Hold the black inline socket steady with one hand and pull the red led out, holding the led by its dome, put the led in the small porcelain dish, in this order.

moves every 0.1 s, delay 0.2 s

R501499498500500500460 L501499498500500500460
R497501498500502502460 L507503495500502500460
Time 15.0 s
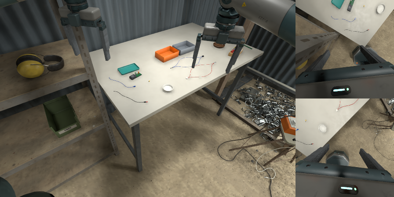C545 R569595386500600500596500471128e608541311 L446581389500600500596500471128e383525333

R492505498500505505460 L517511490500504501460
R484510498500509508460 L529521486499509502460
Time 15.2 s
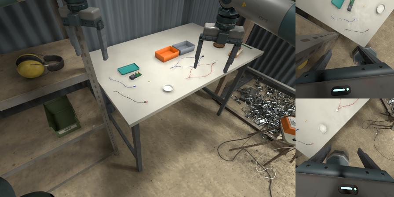C545 R569595386500600500596500471095e608541311 L447581389500600500596500471095e383525333

R478515499499513512460 L539531484498514503460
R473518499499515514470 L543537486497519504478
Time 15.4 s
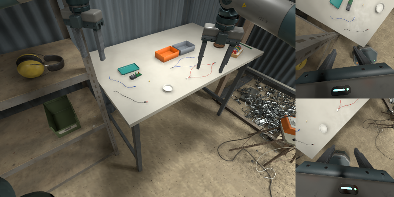C545 R568595386498600500595502468064e608542311 L449583388500600500595500469057e384525333

R470520498499517516500 L543539490497523504500
R468520498499518517500 L539538495496525504500e538510525
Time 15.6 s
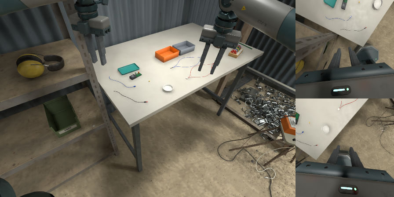C545 R564598386492600500592508462025e609544311 L455588385498600499592501462026e386526335

R467520498499518517500 L537536498496526504500
R467520498500518518500 L535535500496527504500
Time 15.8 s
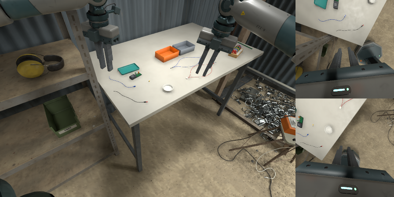C545 R560601386484599500587515453020e609548311 L461594384495600497587503451026e391528339

R467521498500518518500 L534534501497527504500
R467521498500518518500 L533534502497527505500
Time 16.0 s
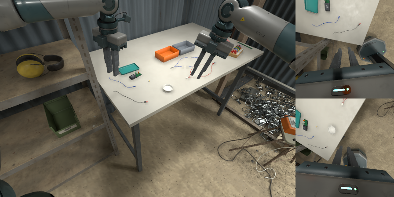C545 R554604386475597502581522445020e610552310 L467599384492600496579503439026e397529342

R467520498499518518500 L533534502497526505500
R467521498499518517500 L533534502497526505500
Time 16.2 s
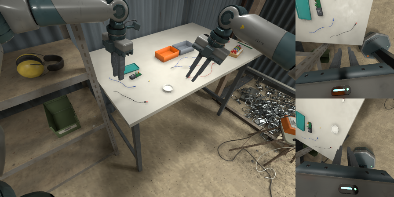C545 R549607386466594505573529438020e612557309 L472605384489599495569504428026e403531346

R468522498499519517500 L533535502497526504500e547516518
R467524498499519517500 L534535502497527504500
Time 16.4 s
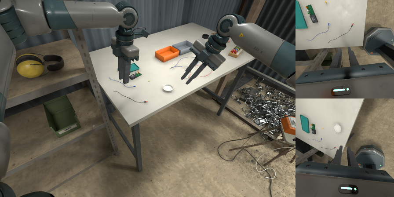C545 R544611386459591508563535431020e614562308 L477610385486599495558504419026e409533349

R467525498499518518500 L534536502497527504500
R468527498499518518500 L533539501497526505500
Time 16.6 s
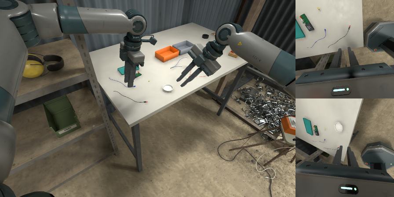C545 R539615385452587512553540425020e615567306 L482616385483598495547504412026e415536352

R470531498500517517500 L533541500497525504500
R473532498500515514500 L530541500497522504500
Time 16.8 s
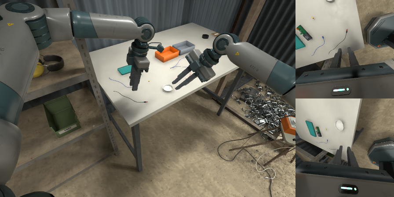C545 R534619385446582516542543420020e617573304 L487622386480598496533503406026e422538354

R478532499500512512500 L526538499498518503500
R484525499500508508500 L518529499499513502500
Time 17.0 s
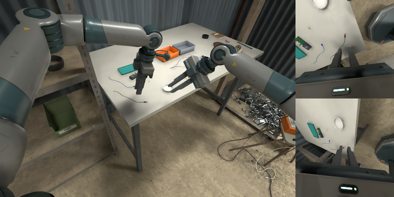C545 R529624385440577521530546417020e617580302 L492628386477597497520502402026e429542355

L510518498
hold
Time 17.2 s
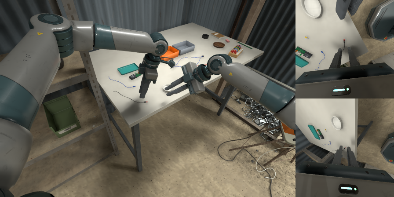C545 R526629385437574525522548415020e617585300 L496634386475597498511500401026e435546357

hold
hold
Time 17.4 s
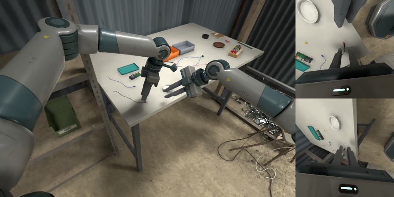C545 R524631385436572527519548414020e617589298 L497637386474597498507500400026e438548357

hold
hold
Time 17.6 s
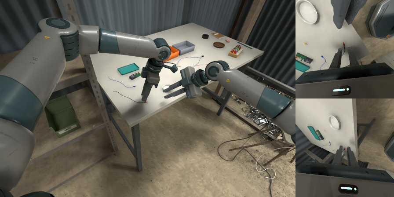C545 R524632385436572527518548414020e617589298 L497638386474597499506500400026e438549357

hold
R500499498 L500498499
R500498498
hold
L500498498
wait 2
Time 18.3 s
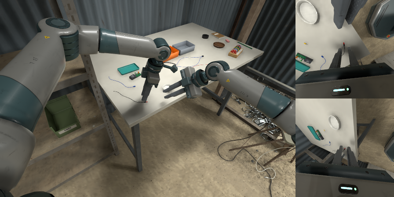C545 R524632385436572527518548414020e617590298 L497637386474597499506500400026e438549357

hold
L499507499500501500500e506503501
L498514500
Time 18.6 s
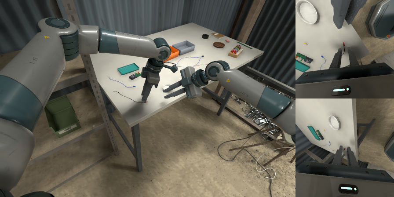C545 R524631385436572527518548414020e617589298 L497637386474597499506500400026e438549357

L497519500499502500500
L497519500
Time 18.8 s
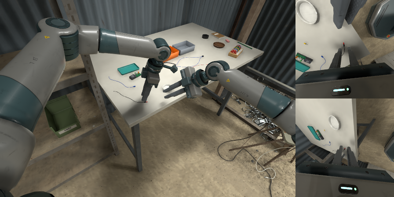C545 R524632385436572527518548414020e617590298 L497638386474597499506500400026e438549357

L498516500
L499513500
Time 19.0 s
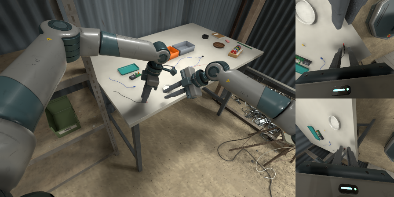C545 R524632385436572527518548414020e617590298 L497642386474597498505500400026e438550357

L500508499
hold
